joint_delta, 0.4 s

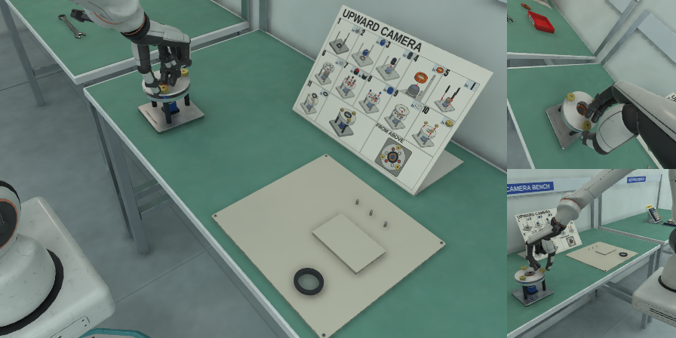R joints -32 10 118 -25 20 20, 555 308 130, 1 -2 -100, 91 40 0, 29, tips 21 41 176, 34 91 178, 9 91 178, -14 57 94, -31 55 84. Torso joints 503. Camera 101 -565 720, 48 56 -68, 76 -65 0

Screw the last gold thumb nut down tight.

R535505494809492099501t500500500i500499500m500500500r500500500l500500500
